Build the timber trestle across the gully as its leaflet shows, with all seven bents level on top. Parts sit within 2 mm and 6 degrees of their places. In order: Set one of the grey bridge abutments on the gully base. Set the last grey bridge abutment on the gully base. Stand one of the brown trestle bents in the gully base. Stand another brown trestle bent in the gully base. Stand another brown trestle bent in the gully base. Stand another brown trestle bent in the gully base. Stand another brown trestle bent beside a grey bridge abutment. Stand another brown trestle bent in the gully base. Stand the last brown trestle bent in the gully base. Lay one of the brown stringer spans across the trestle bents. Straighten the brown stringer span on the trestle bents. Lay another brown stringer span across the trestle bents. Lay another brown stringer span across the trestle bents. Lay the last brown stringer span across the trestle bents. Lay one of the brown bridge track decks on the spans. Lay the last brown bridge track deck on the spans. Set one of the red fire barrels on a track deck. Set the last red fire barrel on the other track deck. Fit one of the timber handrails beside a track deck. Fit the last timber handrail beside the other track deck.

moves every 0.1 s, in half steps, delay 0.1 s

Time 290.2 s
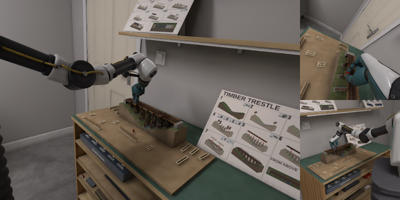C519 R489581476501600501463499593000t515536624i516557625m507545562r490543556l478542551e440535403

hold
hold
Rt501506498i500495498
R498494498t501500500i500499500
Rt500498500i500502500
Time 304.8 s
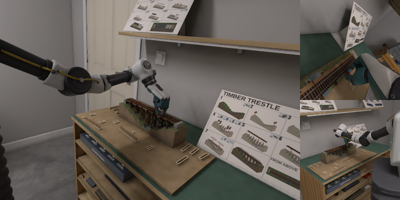C519 R520581444499600496592499460000t516537624i516558625m507545563r490543556l478542551e436541403

R495498497
hold
hold
hold
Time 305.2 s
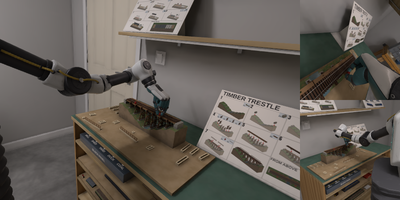C519 R520581444499600496592499460000t516537624i516558625m507545563r490543556l478542551e436541403

hold
Rt501508497i501493498
R498494498t500503499i500497499
R498492498t500499500i500501500
Rt500497500i500503500
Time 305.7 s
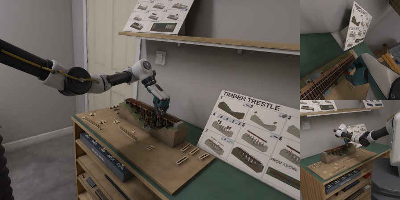C519 R520581444499600496592499460000t516537624i516559625m507545563r490543556l478542551e436541403

R496492499t500495500i500505500
R496490499t500493500i499506500m500499505r500498504l500499504
R496480499t500495500i499502500m500499504r500499503l500499503
R496470499m499499505r500498506l501498506
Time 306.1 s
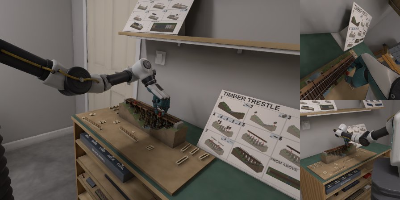C519 R520580444499600496592499460009t515531624i516565625m507544565r490541558l478541553e436541403

R497474496i500499500r500499504l500499503
R497486496l500500503
Rm500500502r500500502l500500502
Rm500500502r500500502l501499502
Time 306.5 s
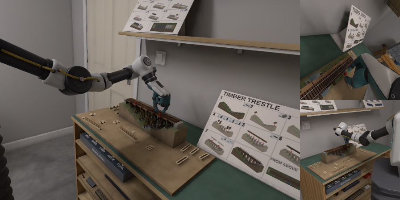C519 R520577444499600496592499460010t515529624i515564625m506543569r490540562l478540557e436540403

Rm500500502r500500502l501500501
Rt500499500i500502501m500500502
Rt499490502i500512502m500500512
Rt499476502i502524502m499512536r500500501
Rt500468500i506532499m498541549l500500501
